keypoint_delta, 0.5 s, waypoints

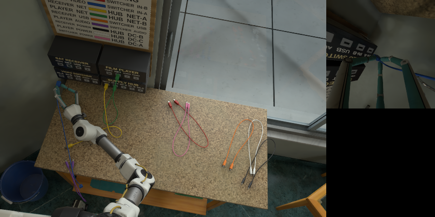R -427 1240 703, -57 6 82, -82 2 -57, 12, tips 0 -22 199, 7 2 200, -7 3 200. Base. Camera 1419, 8 89 44, 100 -8 0

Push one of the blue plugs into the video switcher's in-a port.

R499500506503502500509501507i487499496m514498495 B500500500
